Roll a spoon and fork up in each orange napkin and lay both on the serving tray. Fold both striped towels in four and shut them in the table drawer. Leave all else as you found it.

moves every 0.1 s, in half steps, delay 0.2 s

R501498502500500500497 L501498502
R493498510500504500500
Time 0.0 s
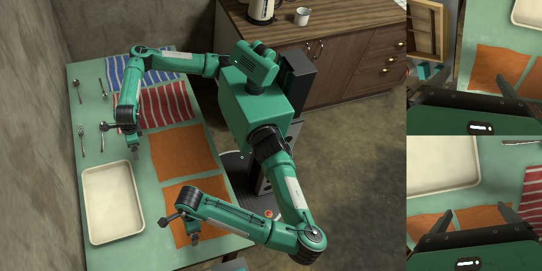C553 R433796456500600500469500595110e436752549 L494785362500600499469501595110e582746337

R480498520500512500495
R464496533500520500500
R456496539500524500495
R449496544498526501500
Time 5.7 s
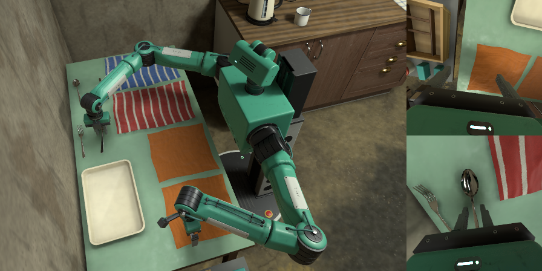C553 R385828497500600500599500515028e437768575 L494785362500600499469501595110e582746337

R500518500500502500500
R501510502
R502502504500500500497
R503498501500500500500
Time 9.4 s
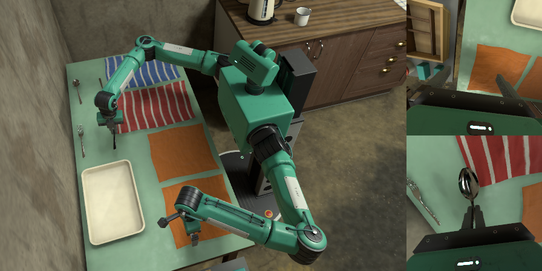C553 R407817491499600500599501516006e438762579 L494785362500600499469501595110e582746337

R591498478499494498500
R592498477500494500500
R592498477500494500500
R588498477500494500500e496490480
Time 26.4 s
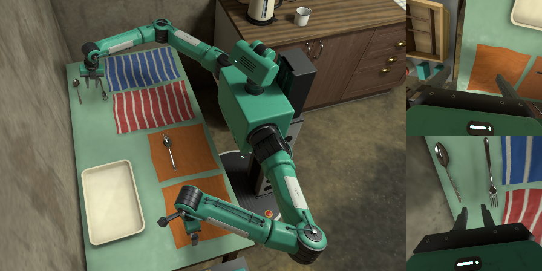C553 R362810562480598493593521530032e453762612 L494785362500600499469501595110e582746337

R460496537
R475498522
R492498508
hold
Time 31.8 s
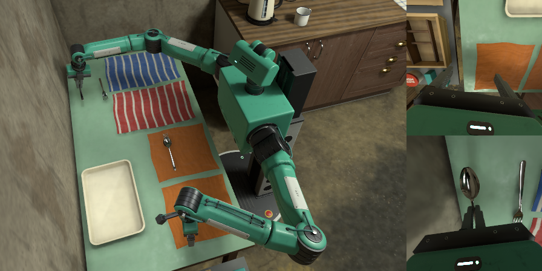C553 R344819568478597493590522537006e446766599 L494784360500600499489501599100e582747337

R537492460e507490512 L500494491498530501497
R541496454499502498500 L502494490498530501500
R544498452 L501492488500530500496
R547498449 L501492488500532500500
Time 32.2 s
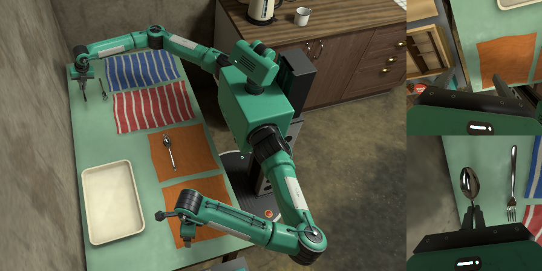C553 R352816560479597494590522536006e448764604 L494782358500600499512501599093e583747337

R548498446 L501492488500532500496e496492502
R550498441499500498500 L501492488500532500500
R554498439 L501490488500534500496
R557498436499502498500 L501492488500534500500
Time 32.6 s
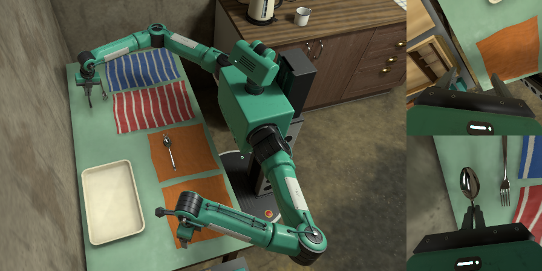C553 R362816549479598494591522536006e449764606 L494781355500600500534500594085e583747337

R559498435 L501492488501532502496
R560496432 L502492490501532502500
R562496431499500498500e491494484 L502492490498534501497
R563498429e488488479 L502492490498532501500
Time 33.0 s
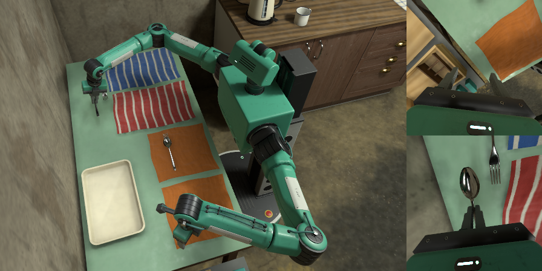C553 R374816535480598494591521535006e449764606 L494779353500600500556500583077e583748337

R564498428501502497500 L501490488500532500496
R565498425 L501492488500530500500e498494501
R566496423499500498500 L500490491500530500497e498490501
R567498424499500498500 L503492492500528500500e498494501
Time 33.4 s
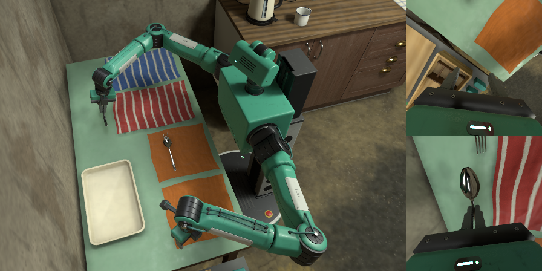C553 R387816520481598495592520534006e447761601 L494778350500600500574500567070e583748337

R569500424498502496500 L503494492500528500497
R568498422 L501494493500526500500
R568498422 L501492493500524500500
R570498421 L501494493500522500500
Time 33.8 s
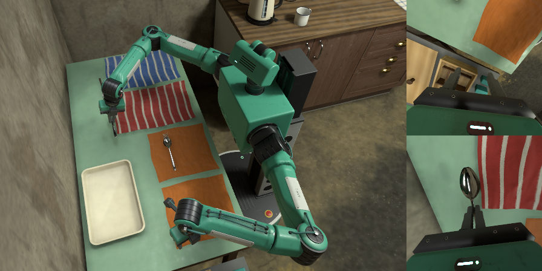C553 R401816504482598495593518533006e443760593 L494777348500600500586500550064e583747337

R572498420499502498500 L502494495498520501496
R572498420 L502494495498518501500
R566498427 L501494497501516502500
R542498455499500498500
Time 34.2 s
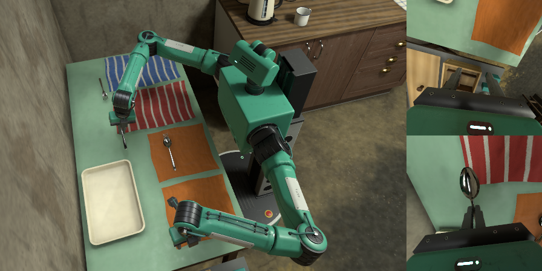C553 R415816487483598495593518532006e438760580 L494776346500600500593500536060e582748337

R516498486
R502498504
hold
R501498502
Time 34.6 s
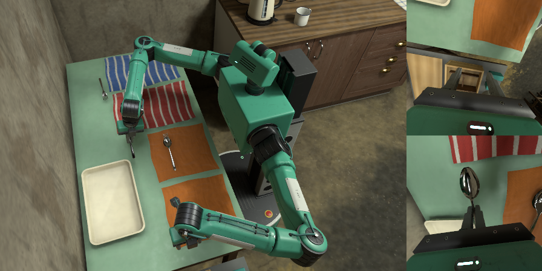C553 R422816479484599495593517532006e437760575 L494776346500600501595500531060e582748337

hold
L503496503
hold
hold
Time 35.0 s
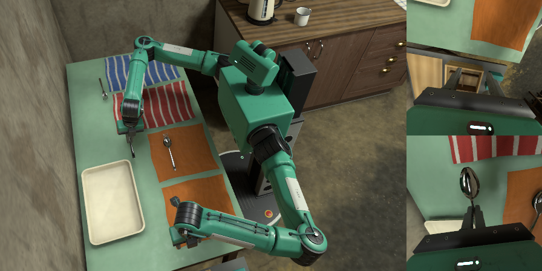C553 R422816479484599495593517532006e437760575 L494776346500600501595500531060e583748337

hold
R528498470e494494466
R557498436e489488431
R571498418502500499500 L503498501
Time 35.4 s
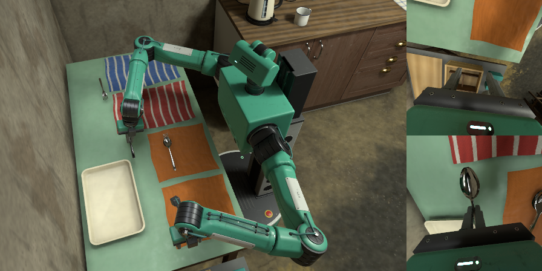C553 R422816479484599495593517532006e437759573 L494776346500600500595500531060e583748337

R570498421501502497500
R567498424
R569498428499502498500
R567498429
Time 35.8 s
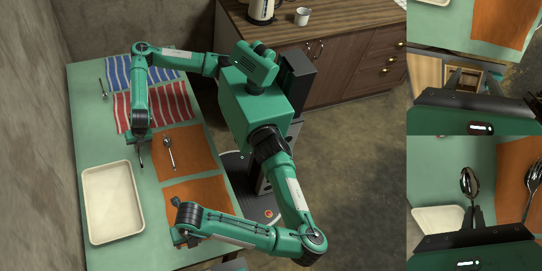C553 R436816462485599496594516531006e435758555 L494776346500600501595500531060e583748337

R566496427
R564498428499500498500
R563498431
R559498435499502498500
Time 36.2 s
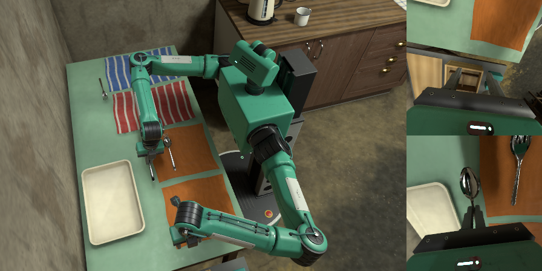C553 R450816446485599496594515530006e436758537 L494776346500600500595500531060e583748337

R557496436
R556498438
R555498441499500498500
R554498444
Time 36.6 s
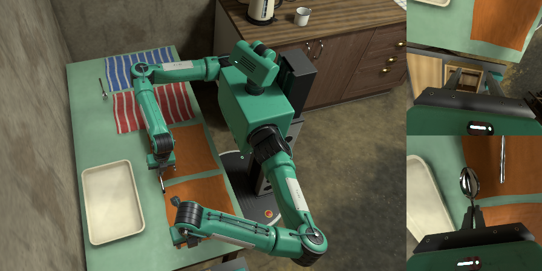C553 R462816432487599496595514529006e440758520 L494776346500600500595500531060e583748337

R550498445499502498500
R547498449
R544496452
R542498455
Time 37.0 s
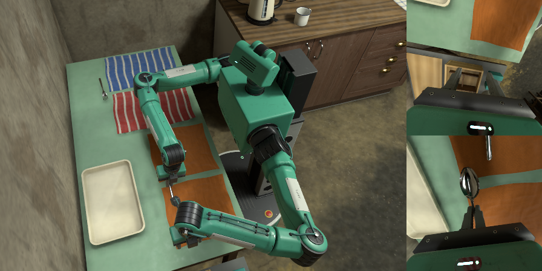C553 R473816420488599497595513529006e446758507 L494776346500600500595500531060e583748337

R539498459
R535502465
R530506469499502498500
R524514474
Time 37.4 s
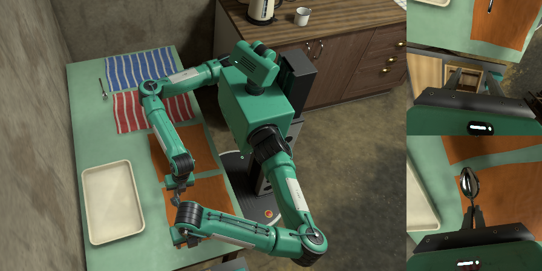C553 R482816410488599497595513529006e452758497 L494776346500600500595500531060e583748337

R521522478
R519528483
R520532485
R516534486
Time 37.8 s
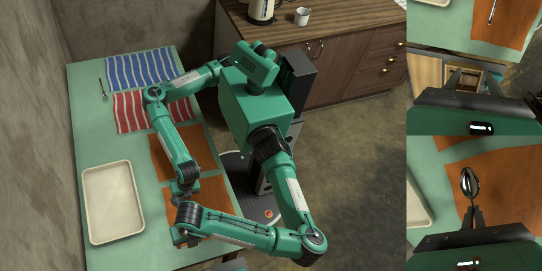C553 R486820404489599497595512528006e456761491 L494776346500600500595500531060e582748337

R516536486
R514536487
R515532489
R510518493
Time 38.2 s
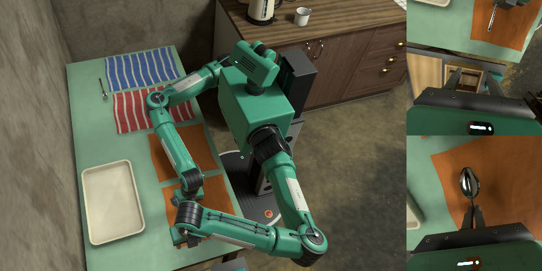C553 R490828401489599497595512528006e459765488 L494776346500600500595500531060e582748337

hold
hold
hold
hold
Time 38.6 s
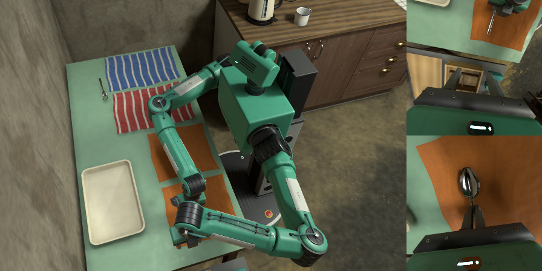C553 R491831400489599497595512528006e460767486 L494776346500600500595500531060e582748337

hold
R502496504
L502496504
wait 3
R501498502500500500510
R501498502500500500505
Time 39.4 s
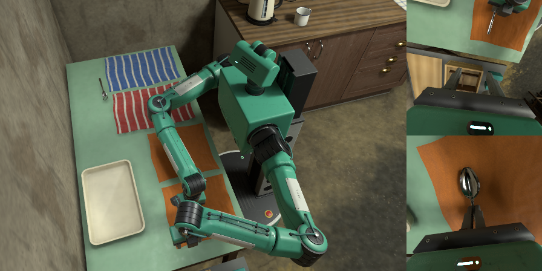C553 R491831400489599497595512528006e460767487 L494775346500600500595500531060e582748337

hold
R502498504
R502498504498500501511
hold
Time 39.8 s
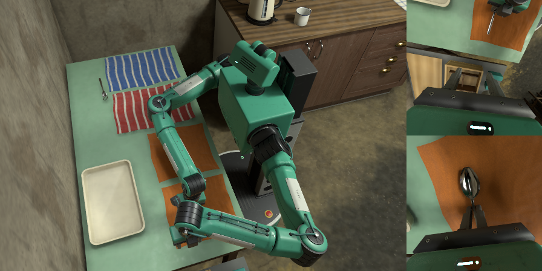C553 R491831400489599497595512528011e460767486 L494775346500600500595500531060e582748337

hold
hold
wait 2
R498470505
R495444509500500500504
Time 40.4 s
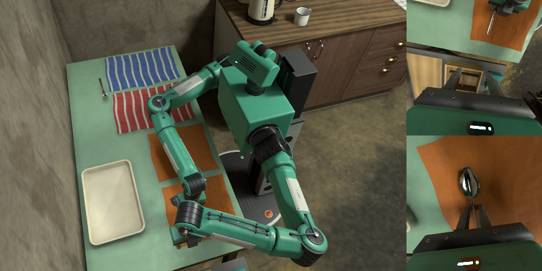C553 R491831400488599496595512528022e460767487 L494775346500600500595500531060e582748337

R492434512
R490444517500502500500
R485458526500514500500
R480470535502528499500
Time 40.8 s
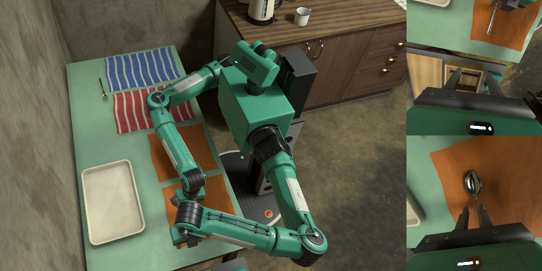C553 R490821401488599496595512528026e458760489 L494775346500600500595500531060e582748337

R474482544501536497500
R470490550499536498500
R465496559499536498500
R462498563502536499500
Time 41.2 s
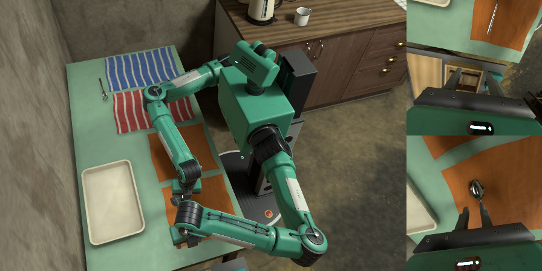C553 R485816409489599499599511508026e453758496 L494775346500600501595500531060e582748337

R459498566502536499500
R458498569499536498500
R454498575499536498500
R451498578501536497500
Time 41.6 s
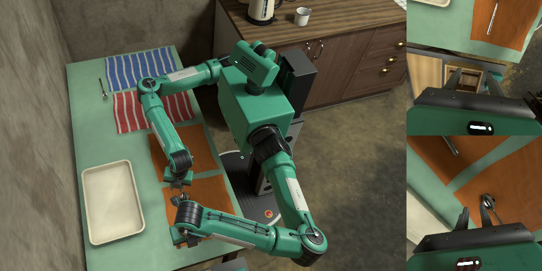C553 R476815422489599502598511482026e445757509 L494775346500600501595500531060e583748337

R450498579501536497500
R449500582499536498500
R448500584500536500500
R445498588500536500500
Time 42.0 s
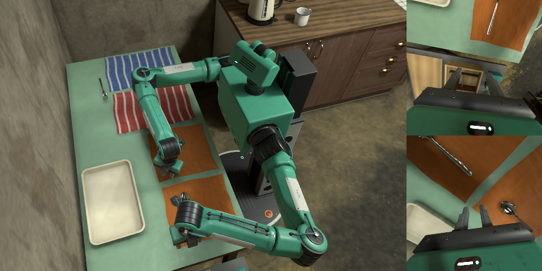C553 R466815437492600504590509457026e439758526 L494775346500600501595500531060e583748337

R444498590499538498500
R442498591499538498500
R443498593501536497500
R441498594502536499500
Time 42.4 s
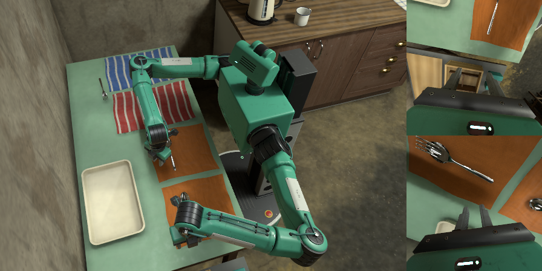C553 R454815455494600505575508434026e435758546 L494775346500600501595500531060e583748337

R439500595500536500500e504496599
R439500595500536500500
R440498596499536498500
R444498590499534498500
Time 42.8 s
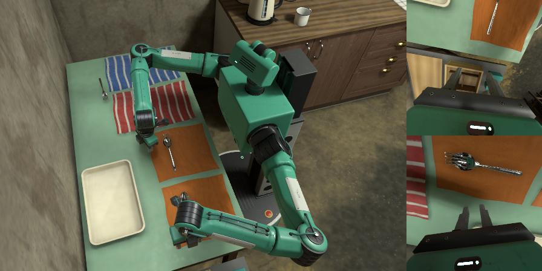C553 R441816474496600506556507417026e436758567 L494775346500600501595500531060e583748337

R465498559500522500500
R488498523
hold
hold
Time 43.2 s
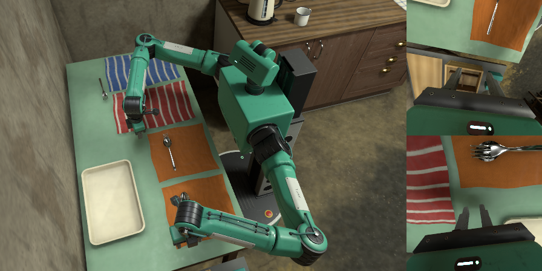C553 R432816489498600506538506408026e438759579 L494775346500600500595500531060e583748337

R501498502
hold
R486498524498508501500
R462498558498522501500
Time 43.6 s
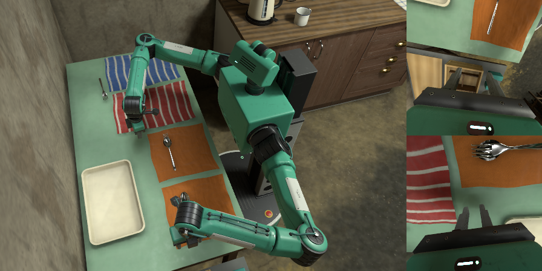C553 R432815489498600506538507408026e438759579 L494775346500600501595500531060e583748337

R445500588498532501500
R439500599497536499500
R438498597499536498500
R439498595500536500500e529500561
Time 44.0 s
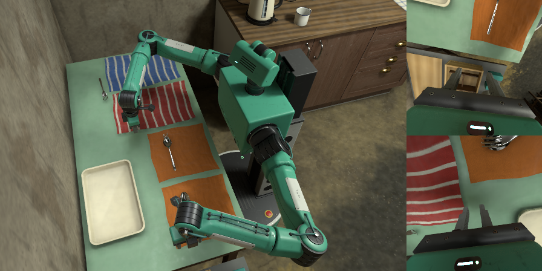C553 R423816502498600506523506403026e442760592 L494775346500600501595500531060e583748337

R442498591498536501500e529500557
R442498591498536501500e530500552
R442500591500536500500
R443500589501536502500
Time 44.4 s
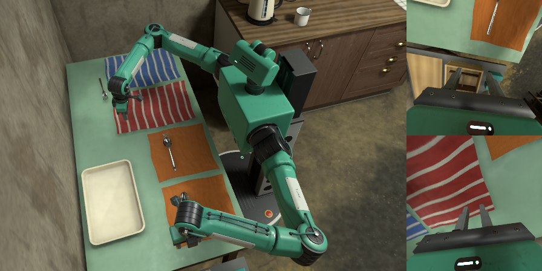C553 R410815521501600504497504400026e449761605 L494775346500600501595500531060e583748337

R446498585499536503500
R448498584498536501500
R449498582498538501500
R449498577500538500500
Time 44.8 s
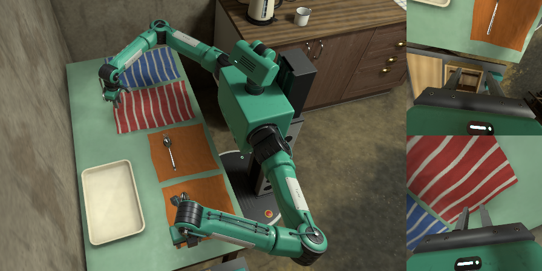C553 R400816536501600504474504404026e453762611 L494775346500600500595500531060e583748337

R452498574501536502500
R455498572499536503500
R458498569499536503500
R458498564499536503500e501498502
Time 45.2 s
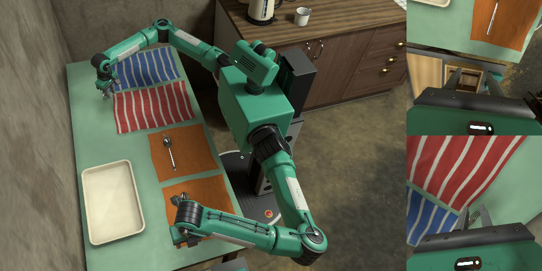C553 R387815555502600502446503416026e456763616 L494775346500600500595500531060e583748337

R460500559501536502500e499496498
R465502555501536502500e498494496
R469504549501536502500e495500493
R473504543499536503500
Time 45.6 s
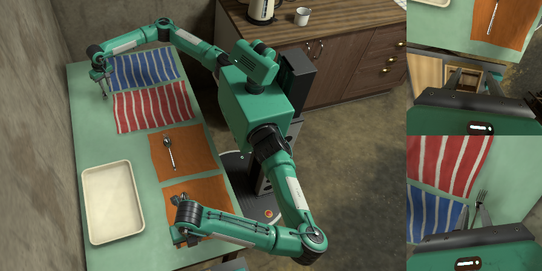C553 R378816567501600501426502433026e457763616 L494775346500600500595500531060e583748337

R478510534499536503500
R483520527499536503500
R486526517501528502500
R489530514500514500500
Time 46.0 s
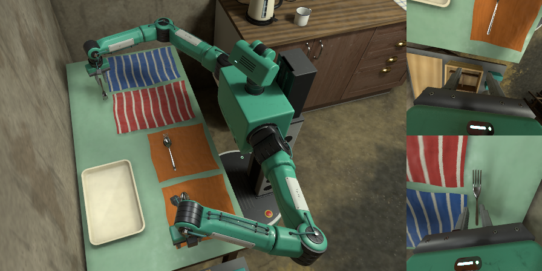C553 R373818576501600500411500455026e457764616 L494775346500600500595500531060e583748337

R491524508
R497512503
hold
hold
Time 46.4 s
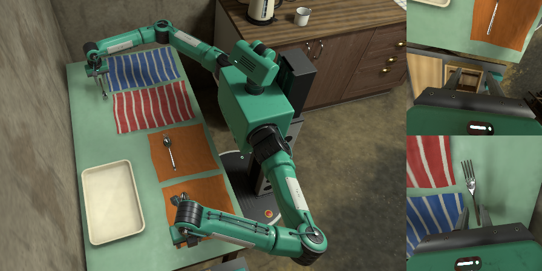C553 R370823578501600500407500463026e456766615 L494775346500600500595500531060e583748337

hold
R501498502
hold
R502508499
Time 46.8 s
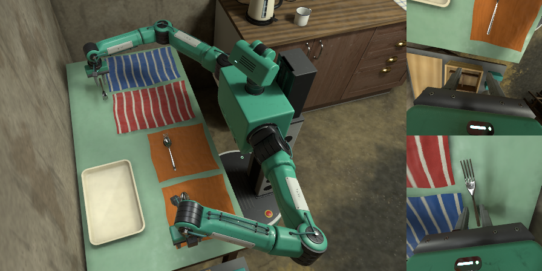C553 R370824578500600500407500463026e456766615 L494775346500600500595500531060e583748337

R504518498500500500496
R504526498
R502528499500500500497
R502526499
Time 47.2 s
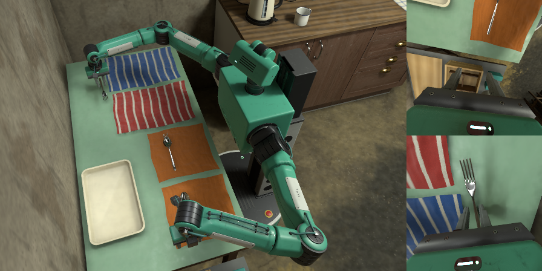C553 R370827578501600500407501463022e456767615 L494775346500600500595500531060e583748337

R504522498
hold
R502502499
hold
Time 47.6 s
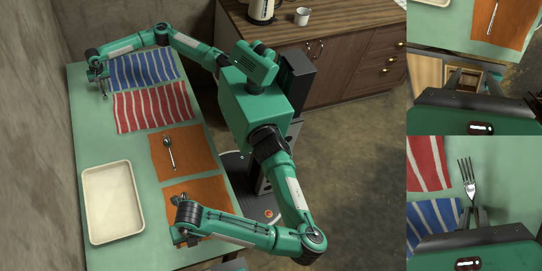C553 R371832577501600500407501463020e455769615 L494775346500600500595500531060e583748337

hold
hold
hold
R502498499
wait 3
R503498501501502502495
hold
R503498501500500500500
R502498499500500500495
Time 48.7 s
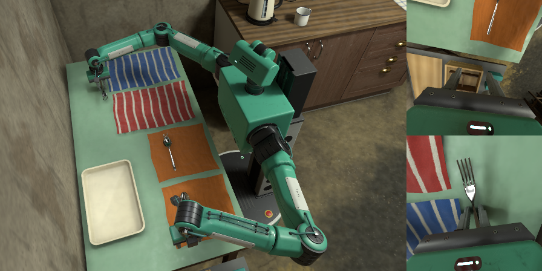C553 R370832577500600500407500464015e456768615 L494775346500600500595500531060e583748337

hold
R502498499500500500497
hold
R503498501498500501497
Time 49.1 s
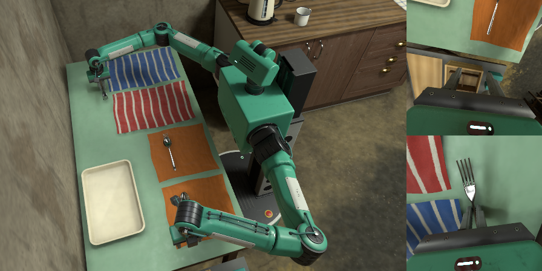C553 R370832577500600500407500464007e455768615 L494775346500600500595500531060e583748337

hold
hold
hold
hold
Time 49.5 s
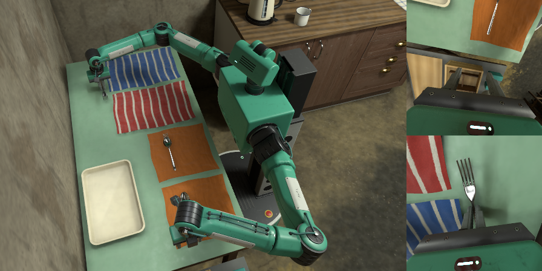C553 R371832577500600500407500464006e456769615 L494775346500600500595500531060e583748337

R504476498
R507454495
R509440492500500500500
R511444491500498500500
R512450488500486500500
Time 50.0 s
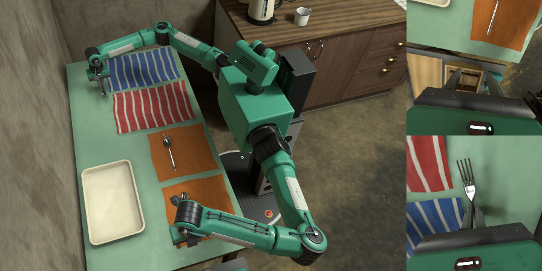C553 R371826576500600500407500464006e456766616 L494775346500600500595500531060e583748337

R515458485500474500500
R518466477500468500500
R524476470499466498500
R529488461499466498500
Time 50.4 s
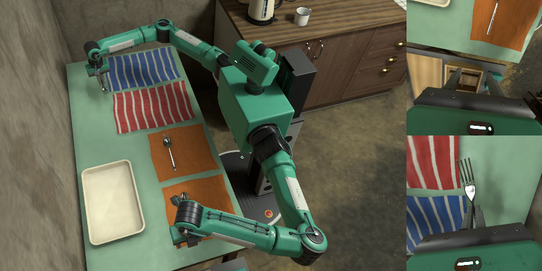C553 R374817574500600500412500453006e457764617 L494775346500600500595500531060e583748337

R531494456500466500500e499494498
R534496452500466500500e499494498
R538496446500466500500e495494493
R540498443500466500500
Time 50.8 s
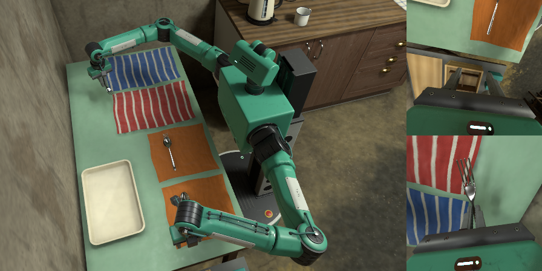C553 R379814565500600500426500432006e457762617 L494775346500600500595500531060e583748337

R542498438500466500500
R545498434499468498500
R547498433499468498500
R548498431500466500500
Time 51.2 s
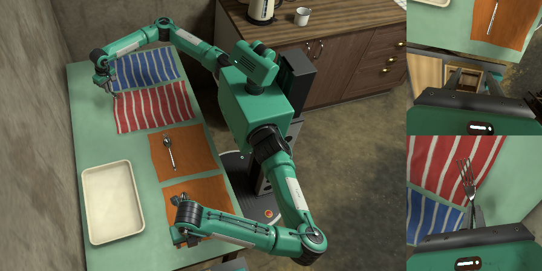C553 R388814553500600500445500416006e456762616 L494775346500600500595500531060e583748337

R549498428500466500500
R552498425499466498500
R554498424499466498500
R555498421498468501500e479490468
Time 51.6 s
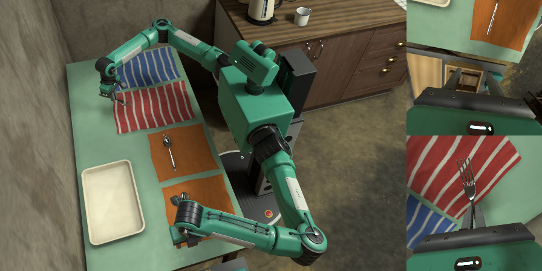C553 R398814538500600501467501406006e453762612 L494775346500600500595500531060e583748337

R554498419498468501500
R556498419500466500500
R558498418499466498500
R557498416499466498500
